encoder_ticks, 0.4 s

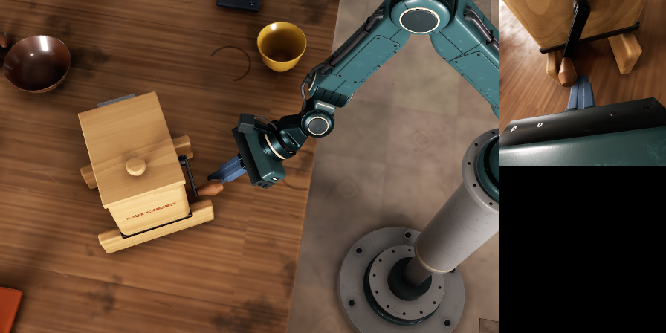R joints 2 42 126 -32 -34 -39, 518 106 48, 71 41 -57, 50 -87 0, 0. Camera 389 527 1084, 7 -40 -91, -98 -18 1
2074,2525,3478,1688,1663,1608,0

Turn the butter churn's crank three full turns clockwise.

1959,2352,3530,1815,1726,1785,1
